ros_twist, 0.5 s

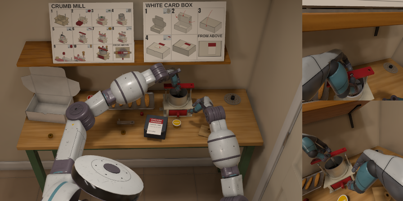R 940 -128 972, 17 69 -71, 97 -25 -1, 19, tips 21 30 153, 22 85 155, 9 54 93. L 1031 -22 1030, 16 -46 -87, -93 -36 2, 14, tips 24 -34 134, 26 -80 136, 9 -56 79. Base. Camera -400 -335 2303, 69 23 -69, 32 -95 1

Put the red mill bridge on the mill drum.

right_twist: {linear: {x: 0.000, y: 0.000, z: 0.000}, angular: {x: 0.00, y: 0.00, z: 0.00}}
right_gripper: {position: 0.019}
right_thumb: {thumb_x: 0.000, thumb_y: 0.000, thumb_z: 0.000}
right_index: {index_x: 0.000, index_y: 0.000, index_z: 0.000}
right_middle: {middle_x: 0.000, middle_y: 0.000, middle_z: 0.000}
left_twist: {linear: {x: 0.000, y: -0.001, z: -0.024}, angular: {x: 0.00, y: 0.00, z: 0.00}}
left_gripper: {position: 0.000}
left_thumb: {thumb_x: 0.000, thumb_y: 0.000, thumb_z: 0.000}
left_index: {index_x: 0.000, index_y: 0.000, index_z: 0.000}
left_middle: {middle_x: 0.000, middle_y: 0.000, middle_z: 0.000}
cmd_vel: {linear: {x: 0.000, y: 0.000}, angular: {z: 0.000}}
